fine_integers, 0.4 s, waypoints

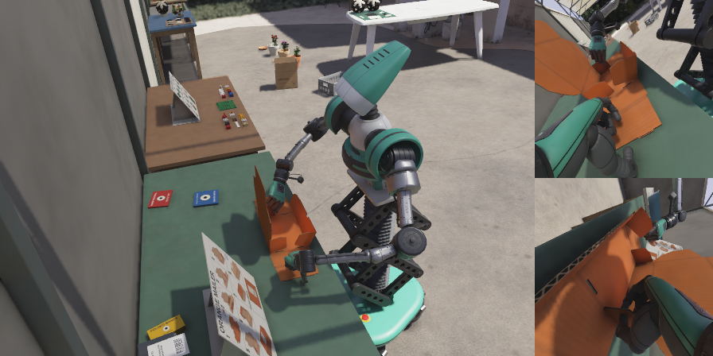R 442 -115 32, 60 -1 -80, 5 100 2, 0, tips 16 34 107, 20 48 106, 6 45 63, -10 43 56, -22 42 50. L 422 263 11, 1 -14 -99, -2 99 -14, 30, tips 16 -16 107, 16 -78 107, 6 -43 74, -10 -40 66, -21 -39 60. Base. Camera 722 1332 1122, -16 -83 -53, -97 24 -8
44156,-11488,3215,655,24970,77,0,1570,3410,10667,1999,4781,10628,643,4488,6303,-990,4273,5591,-2186,4167,5042,42204,26279,1064,-305,31286,-2151,3020,1609,-1565,10700,1618,-7823,10734,614,-4348,7396,-980,-4018,6632,-2141,-3910,5979,0,0,0

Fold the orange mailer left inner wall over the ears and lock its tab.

44103,-11559,2242,631,25074,32,0,2007,4977,9534,2385,2963,9120,640,4490,6308,-1001,4294,5583,-2150,4169,5032,42348,24923,-496,-359,31290,-2105,3036,1631,-1579,10711,1621,-7829,10729,668,-4347,7413,-988,-4006,6618,-2096,-3867,5965,1,0,0
